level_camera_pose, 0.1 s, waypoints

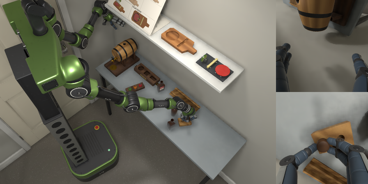R 366 1575 782, 16 99 -2, -98 16 12, 19, tips 0 -18 143, 12 19 145, -12 17 144. L -157 1377 1539, 73 63 -24, -46 73 51, 126, tips 0 79 143, 12 -78 144, -12 -78 145. Base. Camera 1617, 0 84 54, 100 0 0
R591894446516599498402516512019t500500500i500500500m500500500 L461844635573563476454573551126t500500500i500500500m500500500 B500500500

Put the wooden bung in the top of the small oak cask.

R592894446516599498402516512004t500514495i500485495m500489496 L461844635573563474454573550126i500499500
